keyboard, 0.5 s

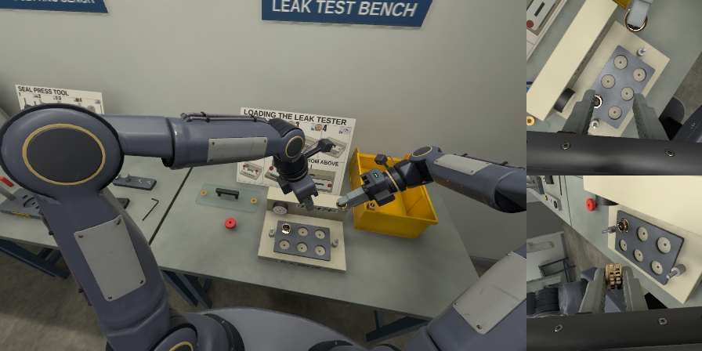R 232 515 367, -79 60 -10, 60 80 4, 18. L 112 476 354, 34 94 6, 31 -6 -95, 44. Base. Camera 702, 0 73 68, 100 0 0

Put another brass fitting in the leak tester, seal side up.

R> a36 r3 s11 q3 j9 x18 L> d44 r4 s4 i4 e7 l4
